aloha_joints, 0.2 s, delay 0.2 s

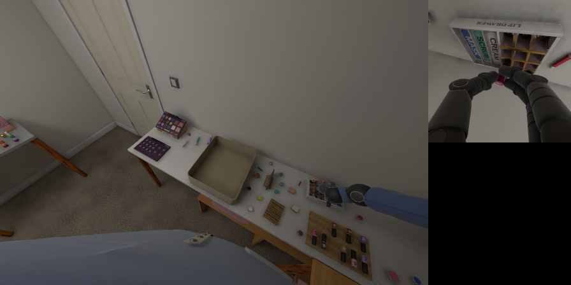R joints 73 64 -122 108 -20 -58 29, 703 -533 95, 57 -35 -74, 23 94 -26, 5, tips 0 -14 177, 15 7 175, -15 20 178. Torso joints 936. Base. Camera 129 15 968, 61 22 -76, 33 -95 -1
[1.278, 1.112, -2.121, 1.876, -0.348, -1.010, 0.502, 0.03, 0.000, -0.014, 0.177, 0.015, 0.007, 0.175, -0.015, 0.020, 0.178, 0.936, 0.000, 0.000, 0.000]

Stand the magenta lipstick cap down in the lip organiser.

[1.263, 1.094, -2.140, 1.852, -0.300, -1.006, 0.484, 0.00, 0.000, -0.009, 0.175, 0.015, 0.010, 0.176, -0.015, 0.008, 0.175, 0.936, 0.000, 0.000, 0.000]
